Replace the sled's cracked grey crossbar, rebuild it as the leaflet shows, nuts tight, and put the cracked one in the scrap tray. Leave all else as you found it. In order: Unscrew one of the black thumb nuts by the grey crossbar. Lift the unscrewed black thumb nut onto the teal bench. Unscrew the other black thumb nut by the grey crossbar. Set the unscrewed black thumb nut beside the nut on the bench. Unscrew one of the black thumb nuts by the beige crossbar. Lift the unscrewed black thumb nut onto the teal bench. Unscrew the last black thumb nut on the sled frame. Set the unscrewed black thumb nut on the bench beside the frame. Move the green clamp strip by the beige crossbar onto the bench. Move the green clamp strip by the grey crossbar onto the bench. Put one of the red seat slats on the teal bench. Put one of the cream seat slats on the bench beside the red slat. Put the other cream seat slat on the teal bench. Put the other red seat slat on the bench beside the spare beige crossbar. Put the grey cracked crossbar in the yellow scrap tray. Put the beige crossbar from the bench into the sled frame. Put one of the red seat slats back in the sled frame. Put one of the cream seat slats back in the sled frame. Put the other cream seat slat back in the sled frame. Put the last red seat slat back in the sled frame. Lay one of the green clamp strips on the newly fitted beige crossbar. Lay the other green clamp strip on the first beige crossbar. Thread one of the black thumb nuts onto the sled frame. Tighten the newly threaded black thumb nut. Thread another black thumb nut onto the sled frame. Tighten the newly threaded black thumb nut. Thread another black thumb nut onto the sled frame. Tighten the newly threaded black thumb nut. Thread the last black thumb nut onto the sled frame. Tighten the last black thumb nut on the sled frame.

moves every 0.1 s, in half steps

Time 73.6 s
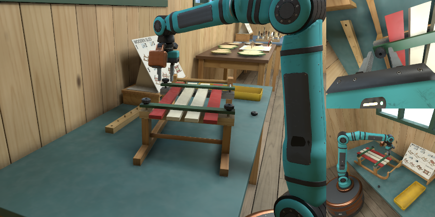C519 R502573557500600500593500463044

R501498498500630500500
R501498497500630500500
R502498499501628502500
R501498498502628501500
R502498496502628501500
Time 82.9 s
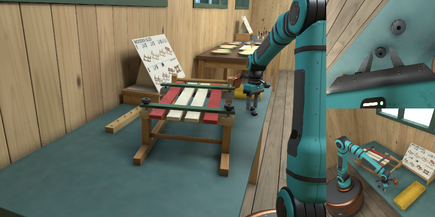C519 R612618591500600500420500440047

R498404496500504500500
R492374491500512500500
R483356483500520500500
R469350471500532500500
R457354460500542500500
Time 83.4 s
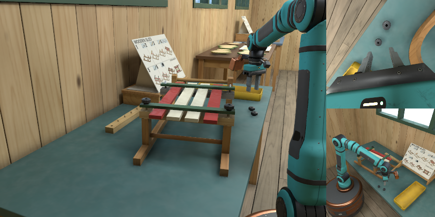C519 R609590589500600500413500450047

R439366446500554500500
R425380435500560500500
R409398423500564500500
R400416415499566502500
R391436407500566502500
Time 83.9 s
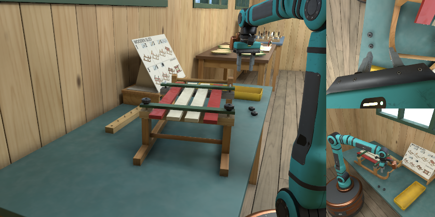C519 R592564574500600500400500495047

R387452402500566502500
R383466398498566500500
R381478397498566500500
R379488398498566501500
R381496398499566503500
